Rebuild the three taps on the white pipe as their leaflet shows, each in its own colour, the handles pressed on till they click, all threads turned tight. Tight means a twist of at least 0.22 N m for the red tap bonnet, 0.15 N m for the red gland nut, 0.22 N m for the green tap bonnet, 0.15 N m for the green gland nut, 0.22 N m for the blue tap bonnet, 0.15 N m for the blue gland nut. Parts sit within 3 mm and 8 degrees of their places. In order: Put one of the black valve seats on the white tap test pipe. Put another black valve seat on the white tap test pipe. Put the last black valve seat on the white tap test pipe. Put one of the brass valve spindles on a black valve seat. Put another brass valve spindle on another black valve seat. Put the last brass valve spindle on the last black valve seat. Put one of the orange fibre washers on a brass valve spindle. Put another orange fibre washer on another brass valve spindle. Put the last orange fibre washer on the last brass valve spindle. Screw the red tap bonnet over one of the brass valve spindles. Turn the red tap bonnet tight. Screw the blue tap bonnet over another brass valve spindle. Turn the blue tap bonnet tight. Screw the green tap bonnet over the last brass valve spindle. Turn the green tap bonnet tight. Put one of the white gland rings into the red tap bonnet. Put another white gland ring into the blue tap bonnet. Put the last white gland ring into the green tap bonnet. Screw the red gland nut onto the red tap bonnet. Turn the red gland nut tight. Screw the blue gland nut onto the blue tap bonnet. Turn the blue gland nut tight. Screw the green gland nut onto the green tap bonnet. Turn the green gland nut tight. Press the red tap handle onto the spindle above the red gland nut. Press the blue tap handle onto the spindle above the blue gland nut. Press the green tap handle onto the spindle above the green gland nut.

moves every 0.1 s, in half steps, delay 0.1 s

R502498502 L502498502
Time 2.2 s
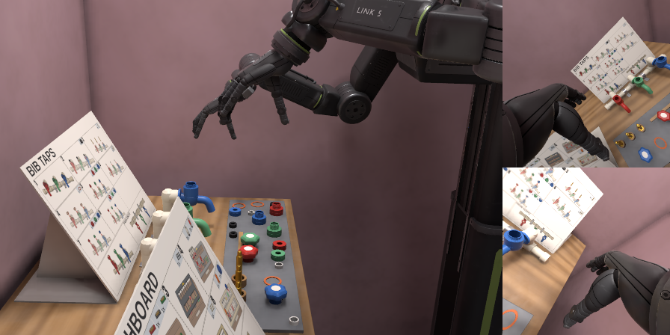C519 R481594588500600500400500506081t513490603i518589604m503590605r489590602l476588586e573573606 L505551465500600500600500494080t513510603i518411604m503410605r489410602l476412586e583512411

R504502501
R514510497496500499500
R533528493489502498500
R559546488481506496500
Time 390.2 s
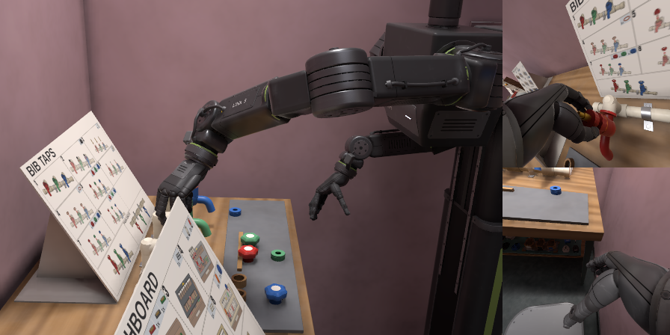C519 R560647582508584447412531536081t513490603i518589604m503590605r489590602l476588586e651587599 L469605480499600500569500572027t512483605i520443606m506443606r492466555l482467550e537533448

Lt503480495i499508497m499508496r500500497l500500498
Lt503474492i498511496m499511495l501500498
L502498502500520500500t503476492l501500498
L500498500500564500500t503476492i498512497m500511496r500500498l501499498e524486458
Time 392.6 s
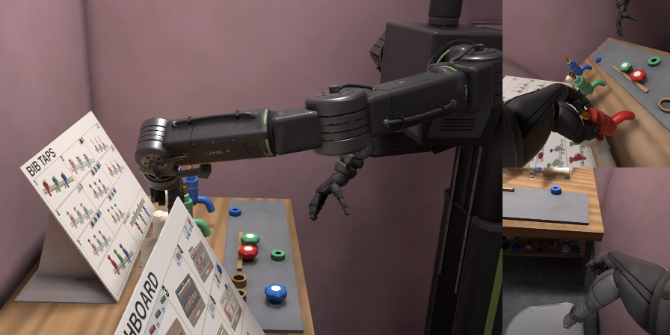C519 R560647582508584447412531536081t513490603i518589604m503590605r489590602l476588586e651587599 L468606480500600498511498401027t515481604i521441605m505443605r492465547l482465543e537547448

L506496501503362504500t499504500i499495500m500495500r500502502l500501502
L507496505505376503500t499503500r500501505l500501504
L505498507505390503500t498501500i499500500l500502504
L507498507505398503500r500500503l500500502e502446500
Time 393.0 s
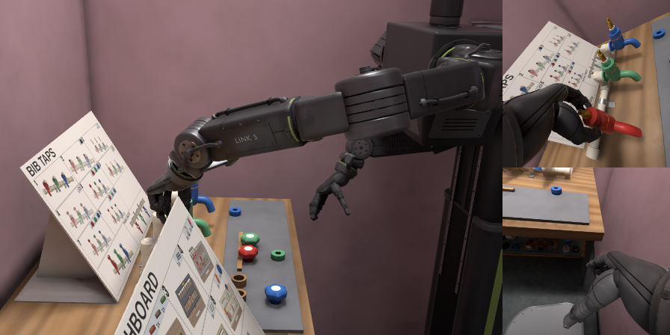C519 R560646582508584447412531536081t513490603i518589604m503590605r489590602l476588586e651586599 L468606480501600498576498435035t514485604i520435605m505438605r492466550l482466546e546537434

L505498503502396502500r500500502l500500501e500480502
L502496502503392504500l501500501
L498494500501378504500r500500502l500500501
L498494500499366504500t500498500i500502500m500502500r500500503l501500503
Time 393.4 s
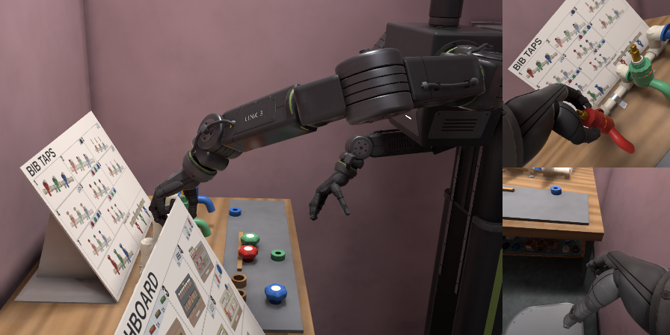C519 R560646582508584447412531536081t513490603i518589604m503590605r489590602l476588586e651587599 L469606480502600500599498487034t513484604i520437605m505438605r492466553l482467548e546531434

L500496500499356504500t500495500i500505500m500505500l500500502e451512569
L502496502498356502500i500505500e440488596
L502496502496390503500t500496500i500505500m500505500
Lt501501500i500505500m500505500
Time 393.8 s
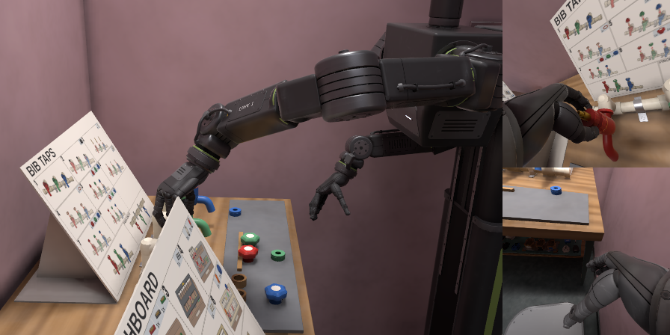C519 R560646582508584447412531536081t513490603i518589604m503590605r489590602l476588586e651587599 L469606480501600502585499552028t512482604i520441605m505442605r492466556l482467550e539533443

Li500505500m500505500
Lt502494499i499502499m500502499
Lt502483496i499505498m500505497r500500498l500500499
Lt502479495i499506498m500507497l501500498
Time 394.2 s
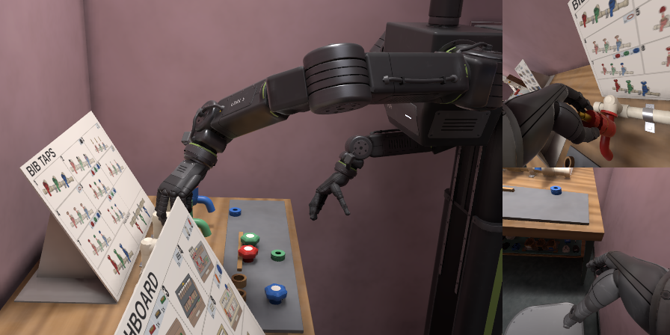C519 R560646582508584447412531536081t513490603i518589604m503590605r489590602l476588586e651587599 L469606480500600500568500573026t512483605i520444605m505444606r492466556l482467550e536532449

Lt502481495i499507498m500508497r500500497
Li499508498l501500498
L502498500500528500500r500500498l500500498e511490482
L500498500500572500500r500500498l500500498
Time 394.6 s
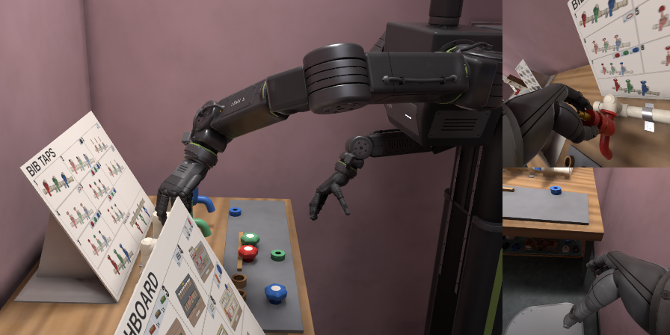C519 R560646582508584447412531536081t513490603i518589604m503590605r489590602l476588586e651587599 L469606480500600500568500573024t512480604i520444605m505443605r492466553l483467547e536532449

L500498500502614500500e545480428
L502498500502638500500t502482495m500509496r499500498l500500498
L502498502502638500500t502479494i499510497m500510496r499500498
L502498502500626500500t502477493i498511497r500500498l500499498e536490454
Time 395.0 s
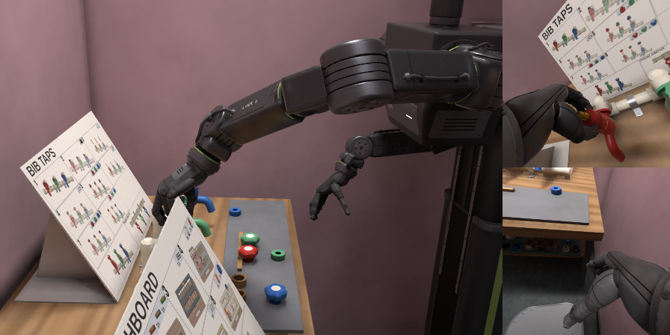C519 R560646582508584447412531536081t513490603i518589604m503590605r489590602l476588586e651587599 L469606480501600500598499522024t512480604i520444605m505444605r492466551l482467545e541529441

L502498502500614502500t502476492i498512496m499511495r500499498
L502496502502604502500r500499498
L502496502503600504500l500499499
L500496500503598504500t502478493r500499499
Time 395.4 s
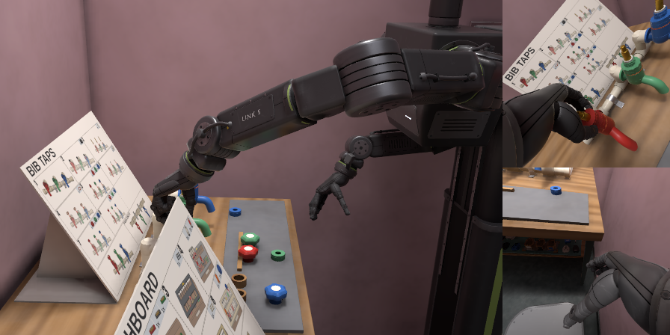C519 R560646582508584447412531536081t513490603i518589604m503590605r489590602l476588586e651587599 L469606480502600499591498459023t512479604i520443605m504444605r492465548l482466544e545528435

L500496500502608502500
L502496500502624502500
L502496502504638501500
L502498502504646499500t498478493i498514496r500499499
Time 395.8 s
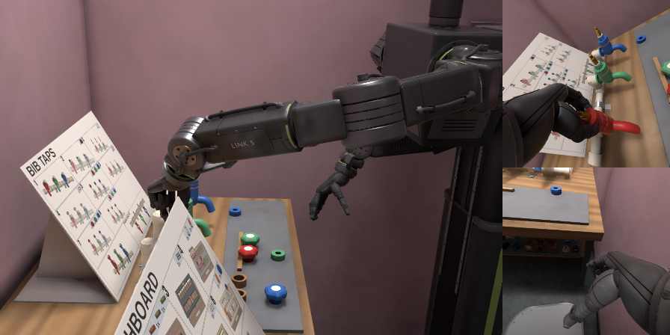C519 R560646582508584447412531536081t513490603i518589604m503590605r489590602l476588586e651587599 L468606480501600497551497414023t514479604i520442605m504444605r492465548l482465543e545540434

L505496503506620499500
L507498505504578499500t497480494m500510497
Lt497490498i500508499m500504499
Lt499500500i501500500m500499500r500501501
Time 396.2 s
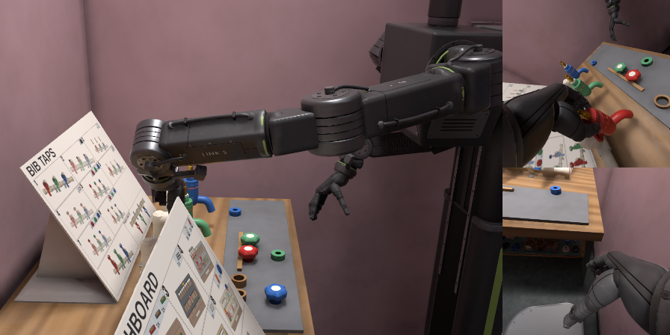C519 R560647582508584447412531536081t513490603i518589604m503590605r489590602l476588586e651587599 L468606481500600500492500400022t517479604i519442605m504446605r492464547l482465543e536548450

L506498499498474500500t498500500i500498500m501497500e512488467
L504498499498426500500t498501500i500497500m501497500
L504498499498384500500t498501500i500497500m501497500
L504498499500362500500t499503500i500497500m500497500e565446395
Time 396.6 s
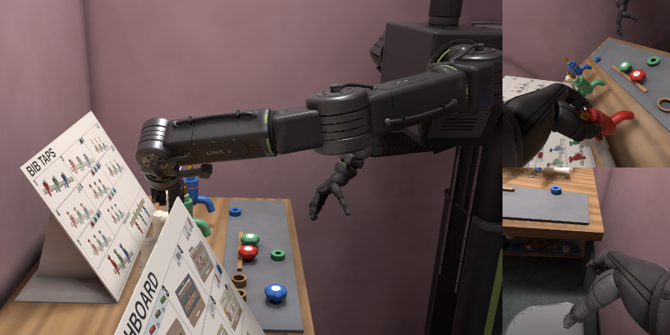C519 R560646582508584447412531536081t513490603i518589604m503590605r489590602l476588586e651586599 L468606480500600498511498401027t516481605i520439606m504442605r492465548l482465543e538547447

L504496501504364501500i500497500m500496500
L505496503505378503500t500503500i500499500
L507498505505392503500t499502500r500500502l500502502
L507498507505400503500t498501500m501499500r500501505l500502504e502446500
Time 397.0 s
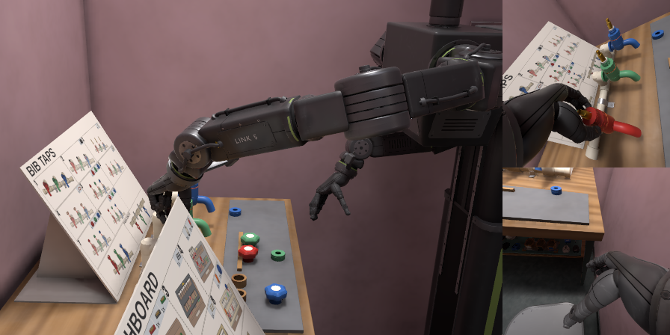C519 R560646582508584447412531536081t513490603i518589604m503590605r489590602l476588586e651587599 L468606480501600497570497429033t515483605i520436606m504439605r492465548l482465543e546537434

L505498505505398503500i500501500l500501503e500490500
L501496504503392504500t498500500l500500502e496520503
L498494500501380504500r500500502l500500501
L496494499499366504500t499498500i500503500m500501500r500500503l501500504
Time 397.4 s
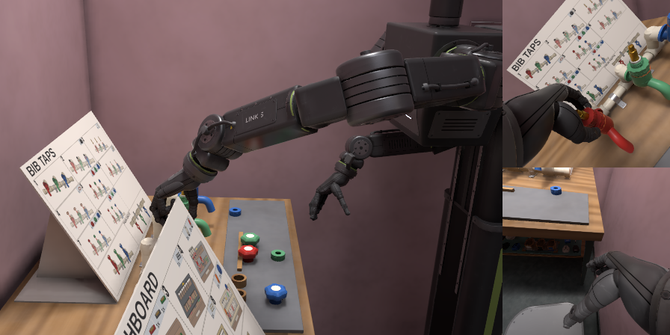C519 R560646582508584447412531536081t513490603i518589604m503590605r489590602l476588586e651587599 L469606480502600500599498486034t513484605i520437606m505438605r492466553l482467547e546532433

L498496500499356504500t500494500i500506500m500505500e452514567
L500496502498354502500t500494500i500506500e439494594
L502496502496388503500t500497500i500506500m500505500e448486586
L502496502496432501500t501500499i500502499m500505500
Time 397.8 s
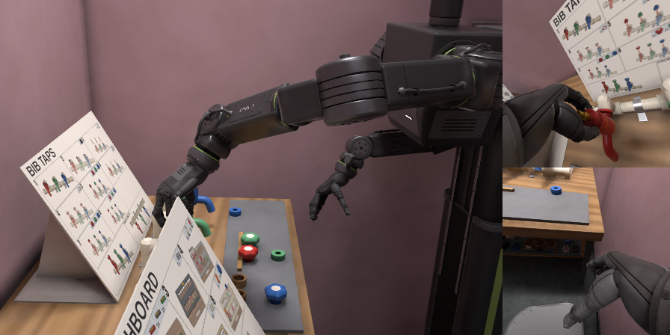C519 R560646582508584447412531536081t513490603i518589604m503590605r489590602l476588586e651587599 L469606480500600502581499559027t512481605i520442606m505442605r492466555l482467550e540534442

Lt501496499i500503499m500501500
Lt502486497i499507498m500505498r500500499l500500499
Lt503477494i498511497m499508496r500500497l500500498
Lt503480495i498510498
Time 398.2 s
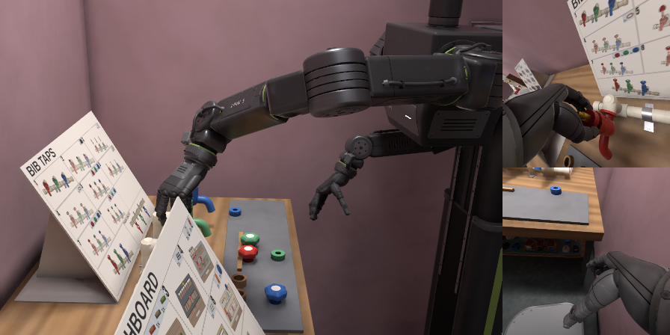C519 R560646582508584447412531536081t513490603i518589604m503590605r489590602l476588586e651587599 L469606480500600500567500574025t512481604i520443605m505443606r492466555l482467550e536533449

L502496500500516500500l500500498e503484495
L502496500500552500500t503480494i499511497m500508497r500500498l501500498
L502496498500576500500t504477493i499513496m500509497r500500498
L502496498500564500500t503475491i498514495m500510496r500500498l500500498
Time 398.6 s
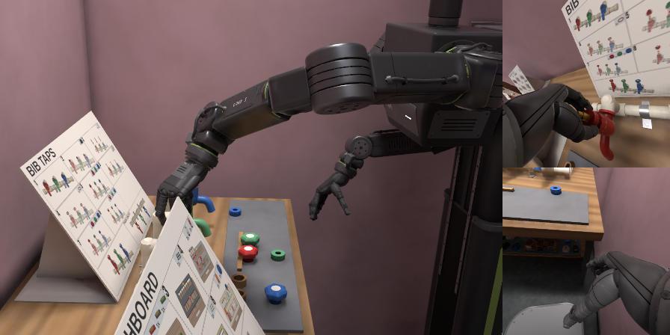C519 R560647582508584447412531536081t513490603i518589604m503590605r489590602l476588586e651587599 L469606481500600500577500563023t513480605i520444606m505444605r492466552l483467547e536531448

Lt500484496i499508498m500506498l500500499
Lt496497500i499501500m500499500r500500501l500500501
L500498502500488500500t496492499i499505499m501501500r500500504l500500504e496494509
L500498502500448500500t497483495i499509497m501506498r499500502l500500502
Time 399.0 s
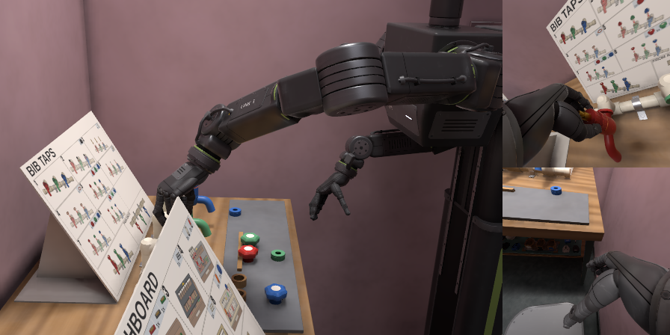C519 R560646582508584447412531536081t513490603i518589604m503590605r489590602l476588586e651587599 L469606480500600500589500545024t517481605i520443606m504445605r492466551l483467547e540531443

L502498502500426500500t499473491i498513496m500511496r499499499l500499499e469496557
L502498502500438500500i498513496r500500498l500500498
L502498500498464500500r500500498l500500498
L504498499t506474491m500512495r500500498l500500498
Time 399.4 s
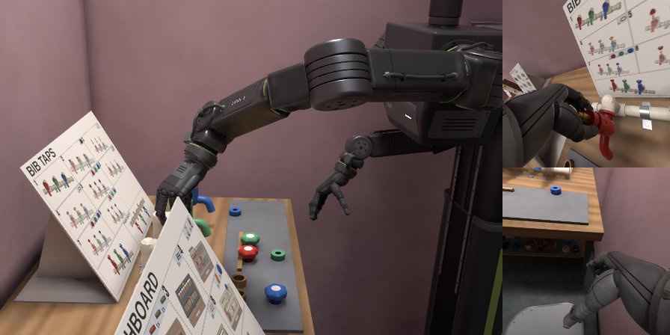C519 R560647582508584447412531536081t513490603i518589604m503590605r489590602l476588586e651587599 L468606481500600501570499571023t511480605i520445605m504444605r492466552l482466547e536530449

Lt508474491r500500498
hold
L504498497500502500500t508474491r500499498l500499498
L504498497500526500500
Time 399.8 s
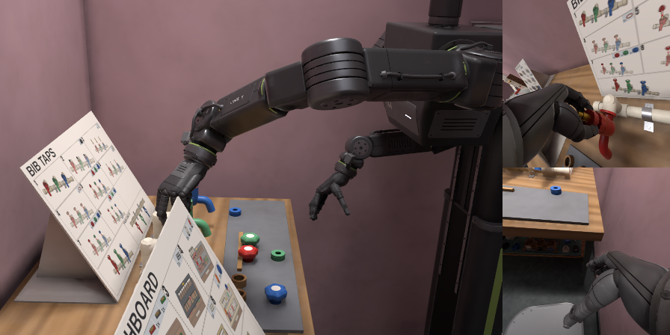C519 R560646582508584447412531536081t513490603i518589604m503590605r489590602l476588586e651587599 L469606481500600500567500574023t512480605i520445606m505444605r492466550l482466545e535530451

L502498498500558500500
L502498498500586500500t507474491r500499498l500499499e532488445
L502498500500598502500
L502498500500578502500
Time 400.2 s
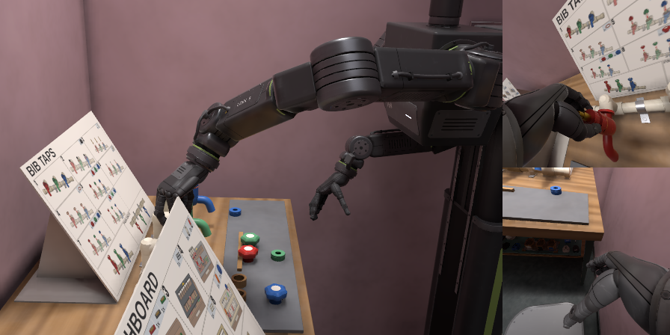C519 R560646582508584447412531536081t513490603i518589604m503590605r489590602l476588586e651587599 L469606480501600499587500549022t519480605i520444606m504446604r492464547l482465543e538529446

L500498502500548502500t498474491m501509496
Lt495475492i499514496m501508497
L501496506t492475491m501507497
hold
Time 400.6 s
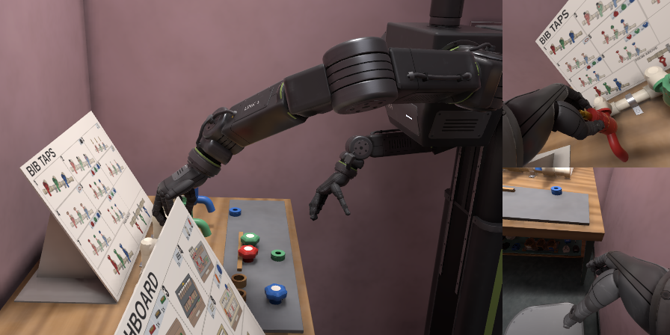C519 R560646582508584447412531536081t513490603i518589604m503590605r489590602l476588586e651587599 L469606480500600499597500524020t524479604i519444606m504447604r492464547l481465543e542528440

Lt491475491
hold
Lt490476491
Lt494485496i499509498m500505498
Lt499497500i500502500m500501500
L501498504502488500500t501501500i500499500m500499500
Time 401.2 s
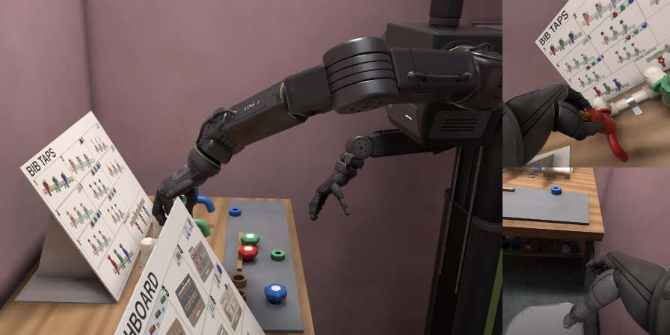C519 R560646582508584447412531536081t513490603i518589604m503590605r489590602l476588586e651587599 L469606480500600500597500524021t523479604i520444606m505446604r492464547l481465543e542528439

L501498504502458500500t500501500i500499500m500499500e483500526
L503498504500426500500t490490498i500506498m501502499r500502508l501503507
L503498504500406500500t491481495i499511497m501507498r500502506l501502505
L503498504498410500500t495473491i499514496m500512496r500500503l501501502
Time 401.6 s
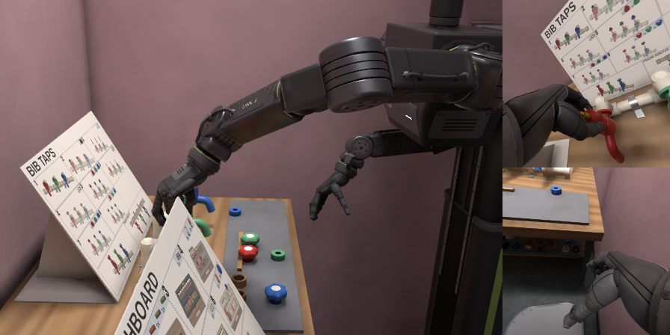C519 R560646582508584447412531536081t513490603i518589604m503590605r489590602l476588586e651587599 L469606480500600501591500540024t521481605i520443606m505444605r492465548l482465544e540529442

L504498501498438500500t501472490m499513494r500500498
L504498499498468500500t505472490m499514494e487498527
Lt508472490m500515494r500500498l500500498
L504498497500496500500i497512496r500500498
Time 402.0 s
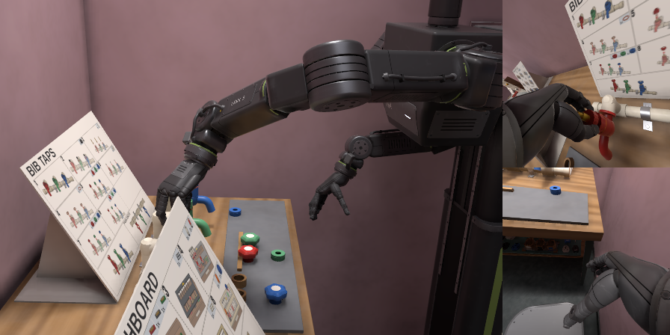C519 R560647582508584447412531536081t513490603i518589604m503590605r489590602l476588586e651587599 L469606481500600500570500572022t513479605i521445605m505443605r492466551l482466546e536531450

hold
Lt505473490i497513496r500499498l500499498
L502498500500502500500
L500498500500536500500
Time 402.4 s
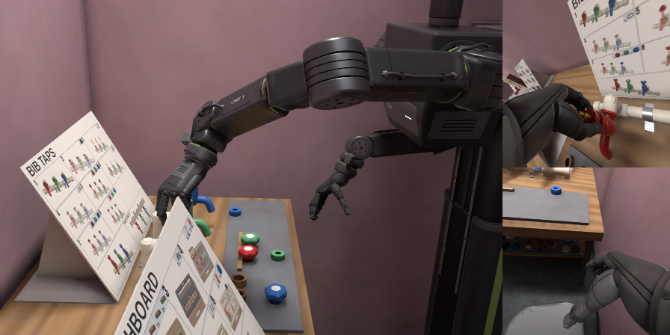C519 R560646582508584447412531536081t513490603i518589604m503590605r489590602l476588586e651587599 L469606480500600500568500574022t519480605i521445606m505445605r492466549l482466544e535530450

L500498500500580500500t503473490m499513495r499499499l500499499
L500498502500584500500
L502498502500558502500
hold
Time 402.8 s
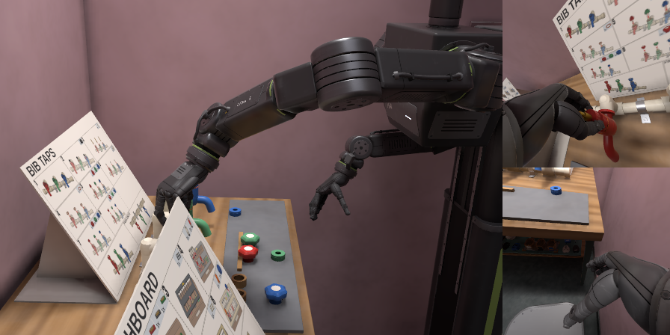C519 R560646582508584447412531536081t513490603i518589604m503590605r489590602l476588586e651587599 L469606480501600500587500550020t525478604i520445606m505447605r491464547l482465543e539529444

Lt495475492i498515495m500508496
hold
hold
Lt496485496i500509498m500505498
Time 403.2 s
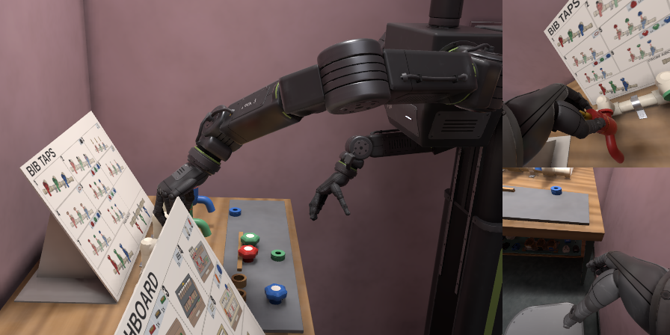C519 R560646582508584447412531536081t513490603i518589604m503590605r489590602l476588586e651587599 L469606480500600500592500540018t527477604i519444606m504448604r491464547l482465543e540529442

Lt499498500i500502500m500501500
Lt500501500i500499500m500499500
Lt500502500i500499500m500499500
Lt500502499i500498499m500498499
L501496504t500502500i500498500m500498500
L502484502t496506500i500494499m501492500r500500501l500501502
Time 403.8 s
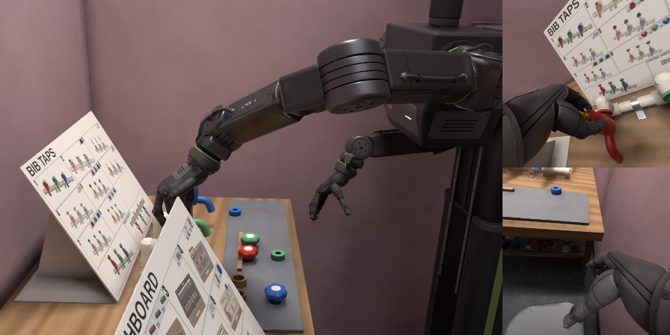C519 R560646582508584447412531536081t513490603i518589604m503590605r489590602l476588586e651587599 L469606480500600500592500540024t527480604i519442606m504445605r491464547l482465543e540529442

L502470500t491508501i501493500m501488500r501503503e502480500
L502452500t489506501m502489500r500502505l501502505e505470497
L502440500t491503500m501495500r500501503l500501502e507464496
L502444502t494501500r500500502
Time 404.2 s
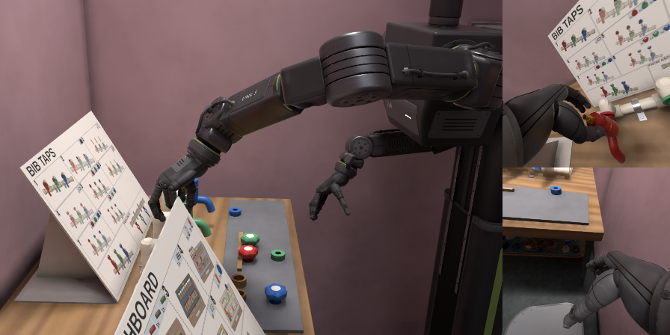C519 R560646582508584447412531536081t513490603i518589604m503590605r489590602l476588586e651587599 L468601480500600500592500540040t518487605i519435606m505433605r492467551l482466546e541527442

L502456502t496500500m500501501r500500502l501501502
L502472502
Lm500501500
L502494500r500500502l500500501
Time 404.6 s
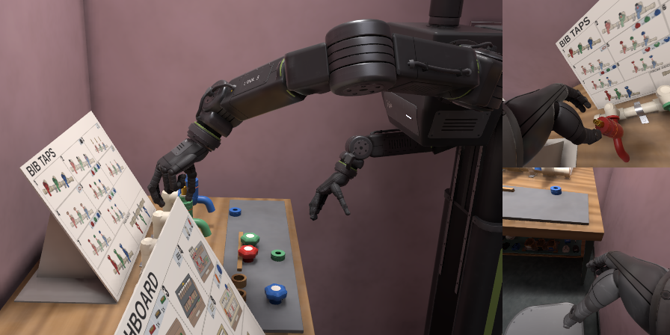C519 R560646582508584447412531536081t513490603i518589604m503590605r489590602l476588586e651587599 L469594480500600500592500540040t513487605i520434606m505434606r492467553l482468548e542523441

Ll500500501
Ll500500501
Lr500500501
L502506502
L502516502
L502530502
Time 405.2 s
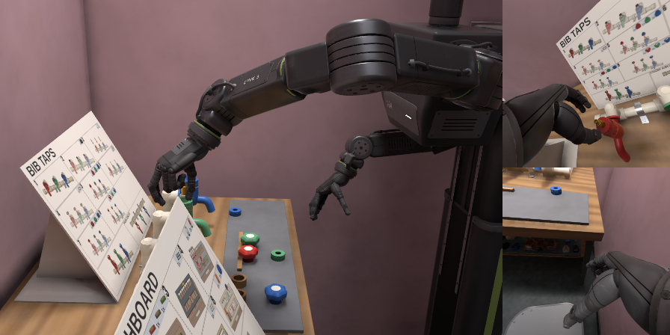C519 R560646582508584447412531536081t513490603i518589604m503590605r489590602l476588586e651587599 L469594480500600500592500540040t513487605i520434606m505434605r492467555l482468550e542522441

L502542502
L502544502
L502540502
L502532502
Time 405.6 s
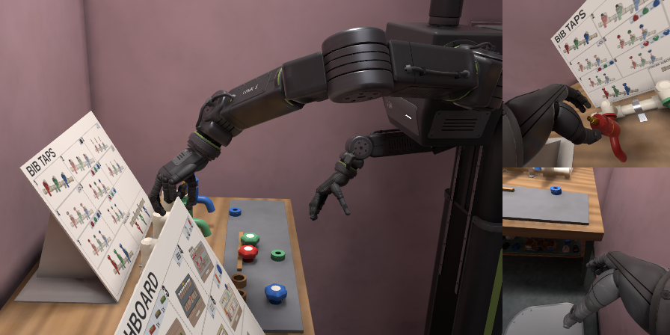C519 R560646582508584447412531536081t513490603i518589604m503590605r489590602l476588586e651587599 L469600480500600500592500540040t513487605i520434606m505434605r492467555l482468550e541526441

L502524502500500500500
L502516500
hold
hold
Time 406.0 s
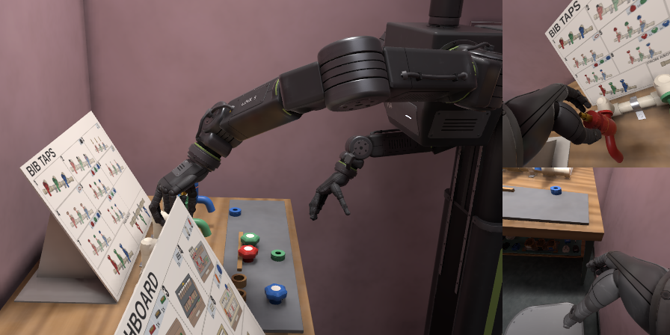C519 R560646582508584447412531536081t513490603i518589604m503590605r489590602l476588586e651587599 L469605481500600500592500540040t513487605i520434606m505434605r492467555l482468550e540529442

hold
Lt500494500i500506500m500505500
hold
Li500506500m500505500
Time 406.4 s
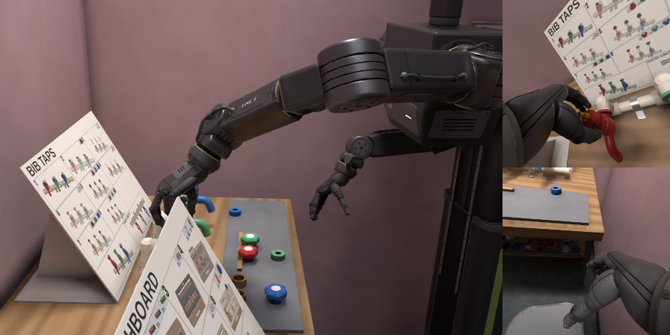C519 R560646582508584447412531536081t513490603i518589604m503590605r489590602l476588586e651587599 L469605480500600500592500540035t513485605i520437606m505437605r492467555l482468550e540529442

Lt499495500i500506500m500505500
Lt499500500i500506500m500505500
Li500506499m500505500
Li500501499m500505500
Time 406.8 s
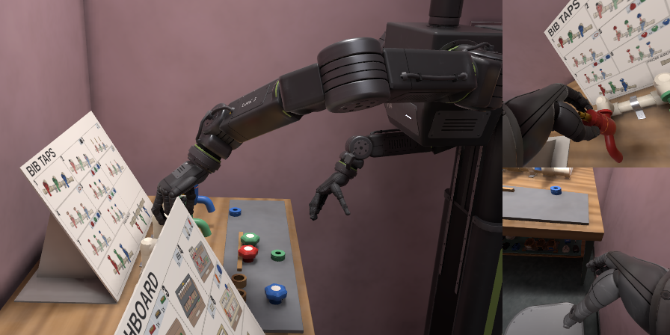C519 R560646582508584447412531536081t513490603i518589604m503590605r489590602l476588586e651587599 L469605480500600500592500540027t513482605i520443606m505442605r492467555l482468550e540529442

Lt500492498i500504499m500501499
Lt501484496i499506498m500503498r500499498l500499499
Lt501483496i499508498m500504498r500500497l501500498
Lt501485497m500505498
Lt501486497r500500498l501500498
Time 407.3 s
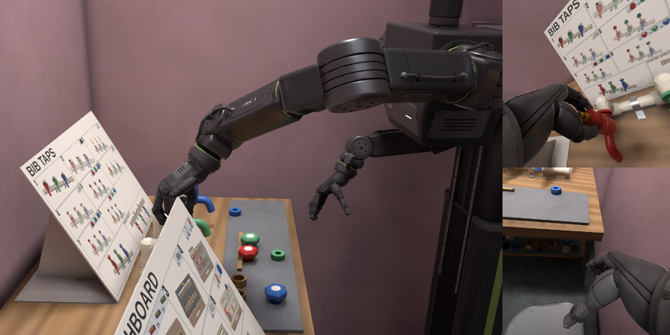C519 R560646582508584447412531536081t513490603i518589604m503590605r489590602l476588586e651587599 L469605480500600500592500540024t513480604i520443605m505443605r492466554l482467549e540529442

Lr500500498l500500498
Lr500500498l500500498
hold
Lr500500498l500500498
L500498502500504500500
L500498502500528500500e506494491
L500498502500548500500i499508498r500499498l500499499
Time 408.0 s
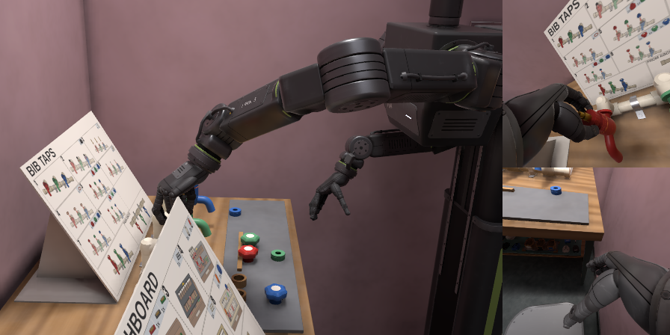C519 R560646582508584447412531536081t513490603i518589604m503590605r489590602l476588586e651587599 L469605480500600500592500540024t513480605i520443605m505443605r492467550l482467545e540529442

L502498500500546500500
L502498500500530500500t500484496i499509498m500506498
Lt499482495i499510498r500499499l500499499
Lt498480494i499511497m500506498
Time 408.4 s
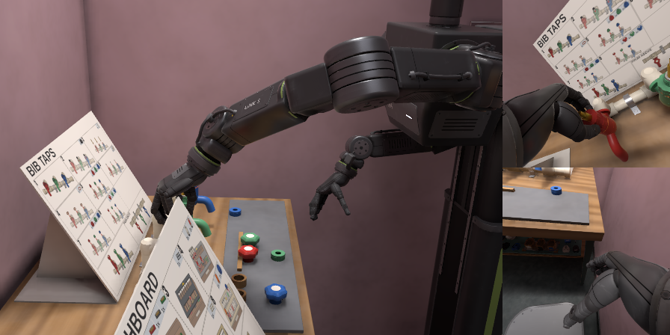C519 R560646582508584447412531536081t513490603i518589604m503590605r489590602l476588586e651587599 L469605480500600500598500519024t515480605i520443605m505444604r492466548l482466544e542528439

hold
Lr499499499l500499500
L500498502500516502500t497481494
L501498504500542500500
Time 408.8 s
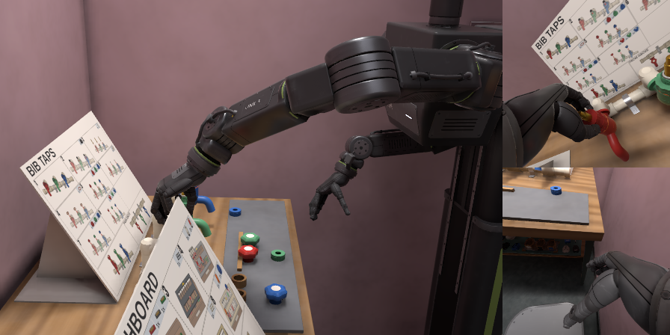C519 R560646582508584447412531536081t513490603i518589604m503590605r489590602l476588586e651587599 L469605480500600500599500517023t515480605i521444606m505444605r492465547l482465543e543528438

L500498502500550500500
L500498502500538502500
L502498502500520502500
hold
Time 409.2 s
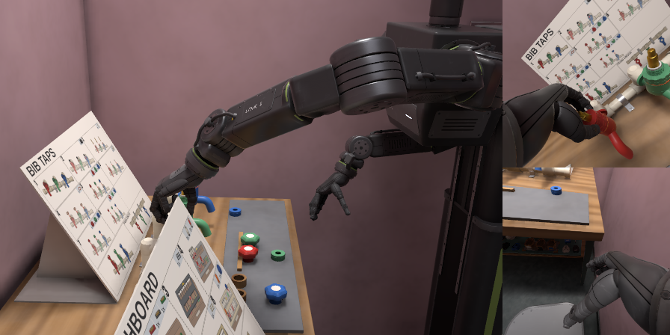C519 R560646582508584447412531536081t513490603i518589604m503590605r489590602l476588586e651587599 L469605480500600500600500496023t515480605i521444606m505444605r491464547l482465543e544528436

hold
Lt495481495i498510497
L502498502500506500500
L502498502500532498500e506510491
L502498502500558498500
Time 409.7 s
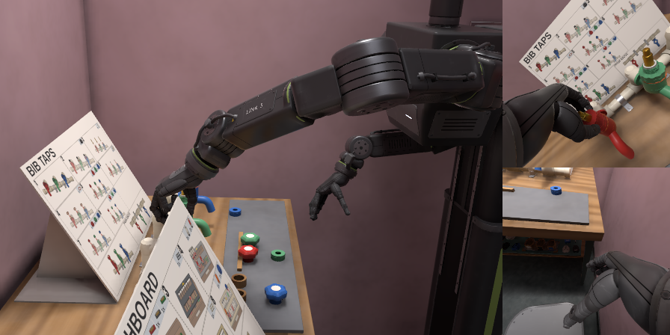C519 R560646582508584447412531536081t513490603i518589604m503590605r489590602l476588586e651587599 L469605480500600500600500492023t515480605i520444606m505444605r491464547l482465543e545528436

L502498502500554500500
Lt494481494i499511497
L502498502500514502500
Lt492481494
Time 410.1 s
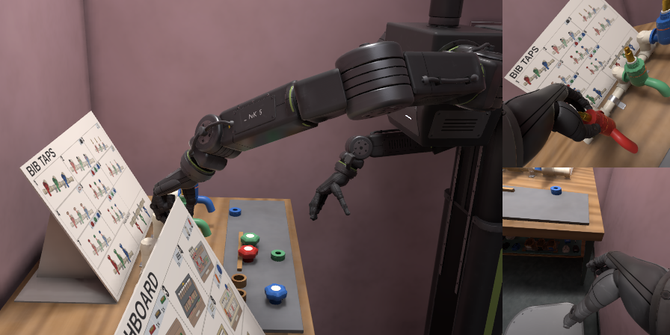C519 R560646582508584447412531536081t513490603i518589604m503590605r489590602l476588586e651587599 L469605480501600500595499468023t516480605i519443606m505444605r491464547l482465543e546529434

hold
hold
Lt491481494
hold
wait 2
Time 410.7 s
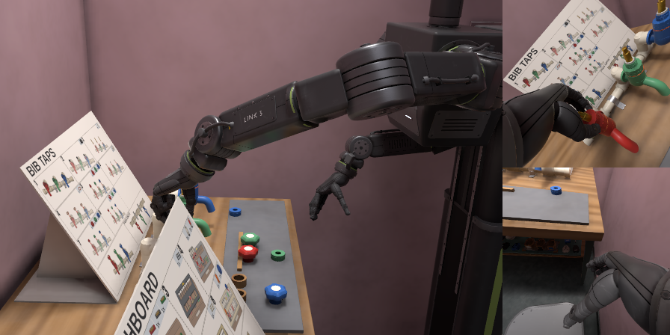C519 R560646582508584447412531536081t513490603i518589604m503590605r489590602l476588586e651587599 L469605480500600500594500466023t516480605i519443606m505444605r491464547l482465543e546529434

L503498504
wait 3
L502498502t495491498i500506499m500503499
Lt501500500i500501500m500501500
Lt500501500i500499500m500499500
Lt500501500i500498500m500498500
